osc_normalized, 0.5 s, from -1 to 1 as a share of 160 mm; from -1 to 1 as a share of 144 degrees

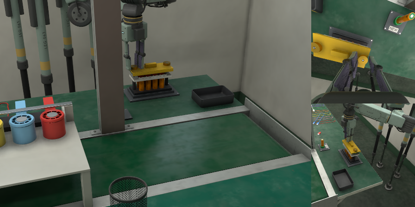R 670 -99 125, 0 0 -100, -15 -99 0, 31. Camera 1673 -970 633, -64 63 -45, 70 72 1

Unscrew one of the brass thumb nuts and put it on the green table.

[-0.002, -0.001, 0.002, 0.000, -0.001, -0.274, 0.71]
